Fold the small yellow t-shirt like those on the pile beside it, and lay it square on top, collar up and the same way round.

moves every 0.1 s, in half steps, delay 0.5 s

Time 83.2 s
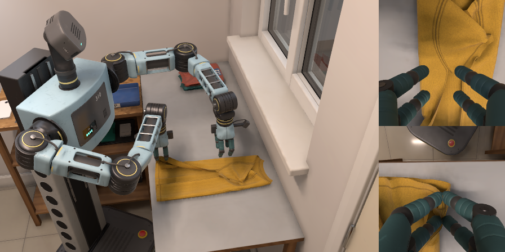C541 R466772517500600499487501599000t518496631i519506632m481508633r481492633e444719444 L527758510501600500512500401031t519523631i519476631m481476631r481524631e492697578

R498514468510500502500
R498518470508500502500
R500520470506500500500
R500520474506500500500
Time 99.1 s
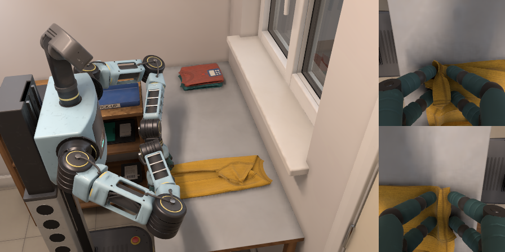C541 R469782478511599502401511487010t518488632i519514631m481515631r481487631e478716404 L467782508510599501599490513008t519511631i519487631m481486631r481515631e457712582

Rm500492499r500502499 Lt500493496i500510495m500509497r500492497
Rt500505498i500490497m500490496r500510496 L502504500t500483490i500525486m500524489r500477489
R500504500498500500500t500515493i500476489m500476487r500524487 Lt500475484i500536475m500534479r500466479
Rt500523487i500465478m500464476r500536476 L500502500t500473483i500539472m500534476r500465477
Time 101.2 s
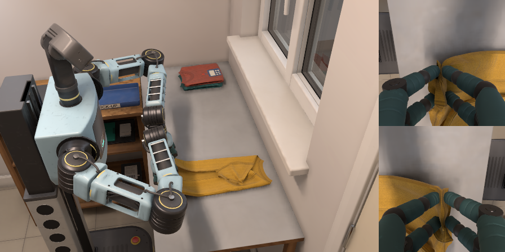C541 R476764479513599502402513487002t518491630i519509630m481511631r481493631e480709403 L473764509513599502598487513000t519506631i519490632m481491630r481509630e458705583

R550458506500500494500 L550458506502500494500
R552462506500500494500 L552462506502500494500
R556464506502500494500 L554464506502500494500
R558468507502500494500 L556468506500500494500e506480494
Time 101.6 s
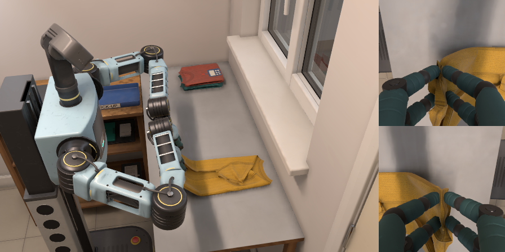C541 R483756480514599502402515487002t518491630i519509630m481511631r481493631e481705403 L480756510515599502598485513000t519506631i519490632m481491630r481509630e458701584

R560470507502500494500 L558470509500500494500r500467477e504478492
R564474509500500492500 L562472509500500494500
R566476509500500492500 L564476509500500492500
R566480509 L566480509
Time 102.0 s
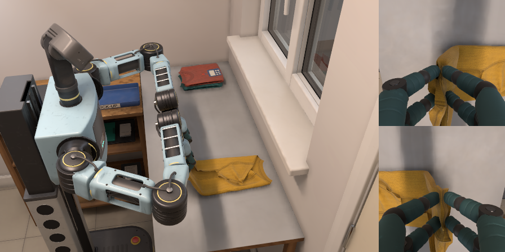C541 R491750481517599502402517487002t518491630i519509630m481511631r481493631e481701404 L488750511517599503598483513000t519506631i519490632m481491630r481509630e459697583

R566482509502500494500 L566484509502500492500
R568486509502500492500 L566486509502500492500
R568490509502500492500 L566490509502500492500
R570494509500500492500i500466476 L568492509500500492500
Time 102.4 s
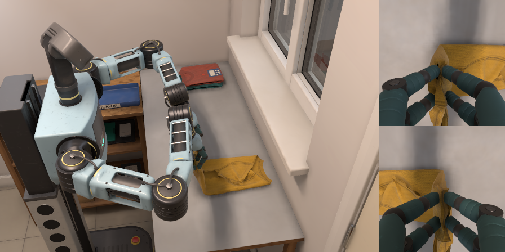C541 R504745483521598503403521487002t518491630i519509630m481510631r481493631e482699406 L500745512520598503597480513000t519506631i519490632m481491630r481509630e460694581

R570496509500500492500 L568496511500500492500
R568500509500500492500m500464474 L568500511500500492500
R568504509502500492500 L566504511500500492500
R566508509502500490500 L564508509500500492500
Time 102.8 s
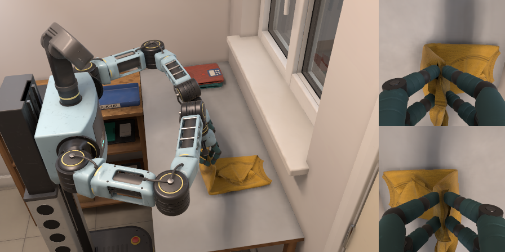C541 R514743484523597503404523487002t518491630i519509630m481510631r481493631e483697409 L511743513523597504596477513000t519506631i519490632m481491630r481510630e461693579

R566512507502500490500 L564512509502500490500
R564514509502500490500 L562514509502500490500
R564518507502500492500 L562518509502500490500
R560520509502500492500 L560520507500500492500
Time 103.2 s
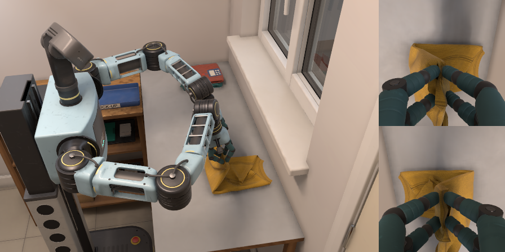C541 R526743486526596503404527487002t518491630i519509630m481510631r481493631e484697413 L523743515526596504596473513000t518506631i519490632m481491630r481510630e463694575

R558524507502500490500 L558524507500500492500
R556526506500500490500 L554528506500500490500
R552530506500500490500 L550530506502500490500
R550534506500500490500 L548532506502500490500
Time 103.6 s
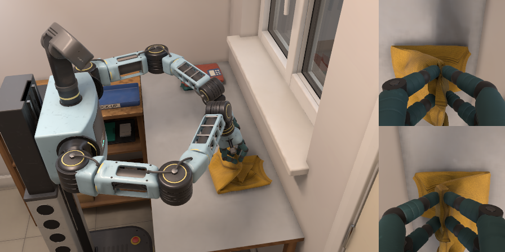C541 R539746487531595504406531487002t518491630i519509630m481510631r481493631e485698417 L535746517531595505594469513000t518506631i519490632m481491630r481510630e465695571

R544534506502500490500 L542532504502500490500
R530524504 L528524504
hold
hold
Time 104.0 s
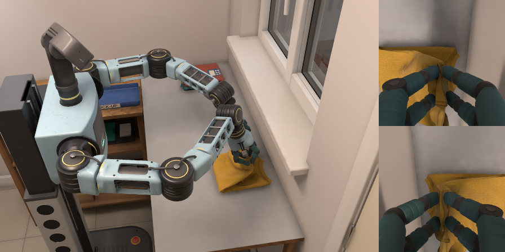C541 R548750488535594504407535487002t518491630i519509630m481510631r481493631e485700423 L544750518534594505593465512000t518506631i519490632m481492630r481510630e467697566

L498500500
hold
hold
hold
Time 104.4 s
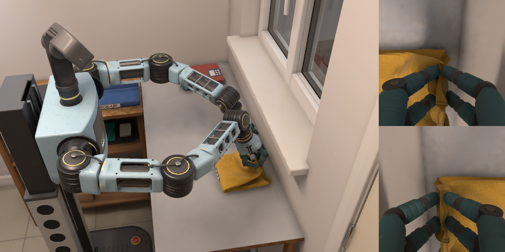C541 R555755489538592505409538488002t518491630i519509630m481510631r481493631e485702426 L550755519538592506592462512000t518506631i519490632m481492630r481510630e468699562

hold
R498500500 L498500500
R502502500500500498500 L502504500500500498500
R506506500 L506506500
R508508500 L508508500498500496500
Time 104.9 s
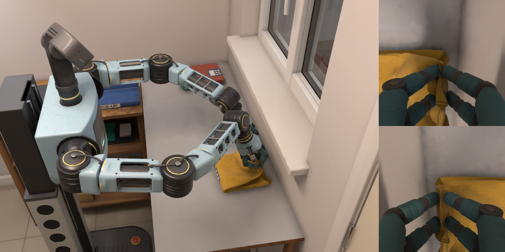C541 R555755489539592505409539488002t518491630i519509630m481510631r481493631e485702426 L550755519538592506591461512000t518506631i519490632m481492630r481510630e468699562

R508508500500500498500 L508508500
R508508500500500496500 L508508502500500496500
R508508500 L506508502
R508508500 L506508500500500496500
R508510500502500496500 L506510500
